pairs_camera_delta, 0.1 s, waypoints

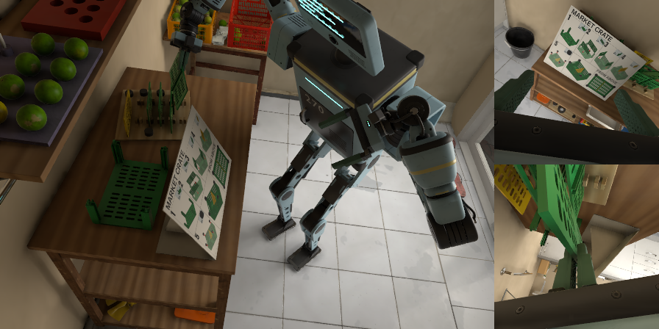R -252 -372 1468, -20 98 3, 84 16 52, 4. L 213 -51 979, -85 37 38, -19 -88 43, 110. Base. Camera 1145, 10 -63 -77

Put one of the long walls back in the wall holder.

R: position x=+0 y=+0 z=+0 rotation rx=+0.9 ry=+4.8 rz=-2.0 grip=-4 | L: position x=+0 y=+0 z=+0 rotation rx=+0.1 ry=+0.0 rz=+0.1 | base forward=+0 left=+0 turn_left=+0.0
